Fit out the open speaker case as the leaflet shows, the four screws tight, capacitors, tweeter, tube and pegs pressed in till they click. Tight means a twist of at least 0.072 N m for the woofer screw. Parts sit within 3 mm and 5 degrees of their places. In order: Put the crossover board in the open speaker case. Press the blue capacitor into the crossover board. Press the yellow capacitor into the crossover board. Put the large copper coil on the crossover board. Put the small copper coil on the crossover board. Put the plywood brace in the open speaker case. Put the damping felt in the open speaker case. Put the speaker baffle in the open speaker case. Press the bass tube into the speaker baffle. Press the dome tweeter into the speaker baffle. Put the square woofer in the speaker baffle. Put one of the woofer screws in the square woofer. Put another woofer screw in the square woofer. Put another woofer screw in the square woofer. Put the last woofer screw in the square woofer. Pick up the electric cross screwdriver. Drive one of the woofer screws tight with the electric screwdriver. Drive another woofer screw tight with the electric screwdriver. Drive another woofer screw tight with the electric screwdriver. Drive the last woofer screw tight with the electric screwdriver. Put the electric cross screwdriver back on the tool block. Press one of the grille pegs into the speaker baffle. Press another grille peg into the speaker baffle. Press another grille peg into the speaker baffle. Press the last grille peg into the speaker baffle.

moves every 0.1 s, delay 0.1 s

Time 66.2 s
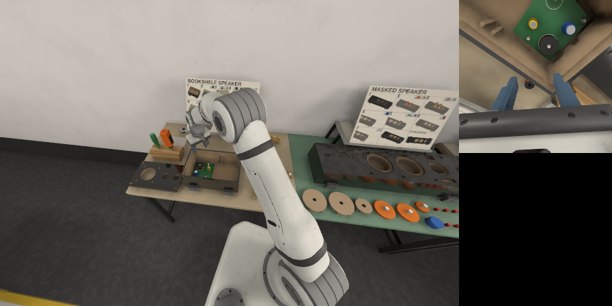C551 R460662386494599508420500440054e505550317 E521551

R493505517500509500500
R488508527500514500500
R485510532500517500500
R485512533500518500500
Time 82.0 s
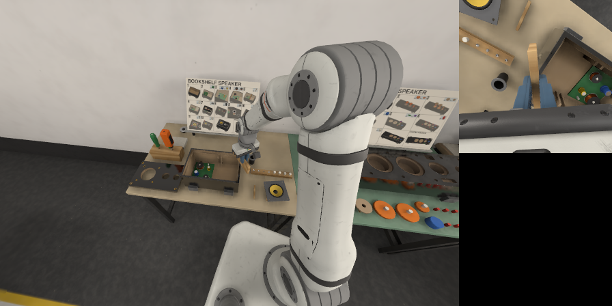C551 R512651358500600501409500458011e531525296 E521551

R441499500499511501500
R447510500500512501500
R457520500500513501500
R473526500500511501500
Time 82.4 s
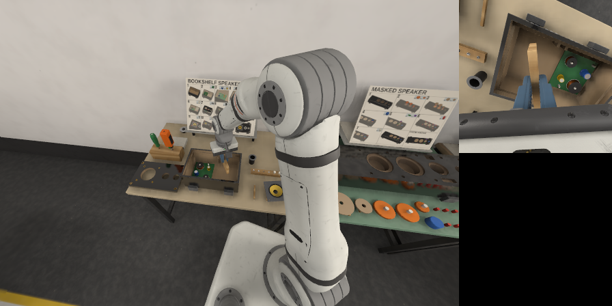C551 R490653357500600501404500473011e520529299 E520551

R488524501500507500500
R497515501500503500500
R500506500
hold
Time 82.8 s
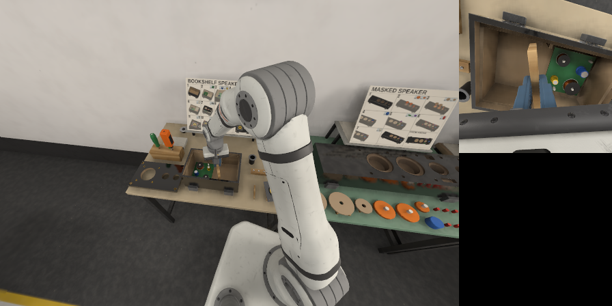C551 R485661357500600500402500482011e516533303 E520551

hold
hold
R500505500500500504500
R500510500499501508500
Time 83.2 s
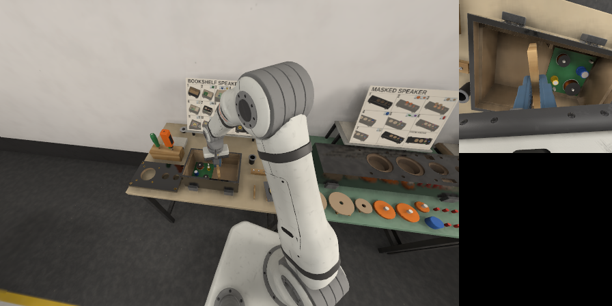C551 R485661357500600500402500482011e517533303 E521551

R501509499499505508500
R500504500499511507500
R498501499500515507500
R497501500500516507500
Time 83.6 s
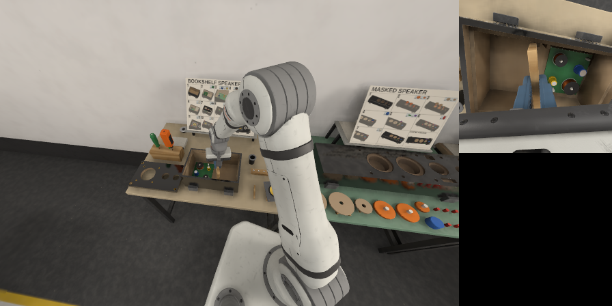C551 R485664357489599500401489492011e519533305 E521551

R498501500500515507500
R498501500500514506500
R499502500500509504500
R499503500
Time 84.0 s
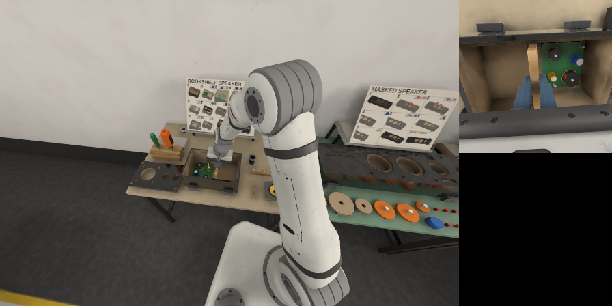C551 R484665357481598503403480512011e520533305 E521551

R500504500
R501504500
R502503499
R502503499500501499500
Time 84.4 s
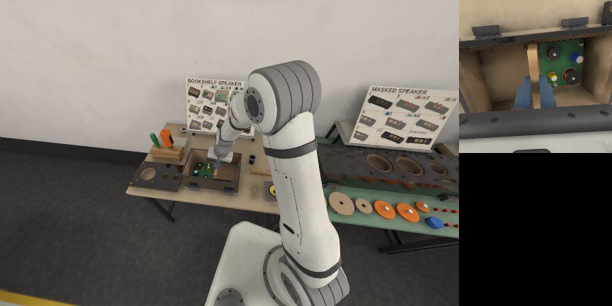C551 R484666357479598503403479513011e520534306 E521551

R502503499500502499500
R502503500
R501504500
R501504500501500498500
